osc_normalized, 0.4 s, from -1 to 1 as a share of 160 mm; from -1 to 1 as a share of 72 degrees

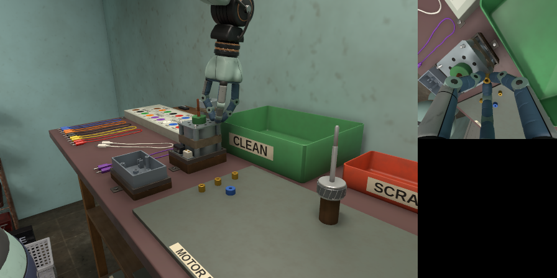R 530 142 122, -12 11 -99, 39 -91 -15, 8, tips 0 -13 147, 9 7 146, -10 6 146. Base. Camera 93 -427 300, 55 77 -31, 80 -59 -5

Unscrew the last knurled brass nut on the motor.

[-0.002, 0.006, 0.001, 0.089, -0.084, 0.689, 1.00, 0.000, 0.000, 0.000, 0.009, -0.013, -0.001, 0.000, 0.000, 0.000, 0.000, 0.000, 0.000]
